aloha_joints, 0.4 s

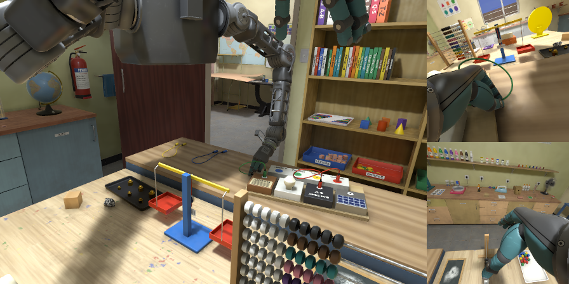R joints 59 46 -36 105 -123 82 -120, 616 -205 565, 10 44 -89, 98 -19 1, 96, tips 15 -12 123, 21 106 124, 4 106 125, -13 107 122. L joints 13 71 -93 89 2 34 38, 124 311 21, -21 -33 -92, -47 86 -20, 0, tips 15 -39 125, 16 -53 126, 6 -44 64, -10 -42 56. Torso joints 570. Base. Camera 801 -549 539, -69 64 -33, 68 74 2
[0.232, 1.245, -1.627, 1.546, 0.027, 0.599, 0.656, 0.00, 0.015, -0.039, 0.125, 0.016, -0.053, 0.126, 0.006, -0.044, 0.064, -0.010, -0.042, 0.056, 1.035, 0.801, -0.629, 1.828, -2.145, 1.426, -2.099, 1.00, 0.015, -0.012, 0.123, 0.021, 0.106, 0.124, 0.004, 0.106, 0.125, -0.013, 0.107, 0.122, 0.570, 0.000, 0.000, 0.000]

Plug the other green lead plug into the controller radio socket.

[0.230, 1.272, -1.627, 1.577, 0.031, 0.596, 0.662, 0.00, 0.017, -0.053, 0.120, 0.019, -0.039, 0.121, 0.007, -0.045, 0.062, -0.011, -0.043, 0.055, 1.035, 0.801, -0.629, 1.829, -2.145, 1.426, -2.099, 1.00, 0.015, -0.012, 0.123, 0.021, 0.106, 0.124, 0.004, 0.106, 0.125, -0.013, 0.107, 0.122, 0.571, 0.000, 0.000, 0.000]
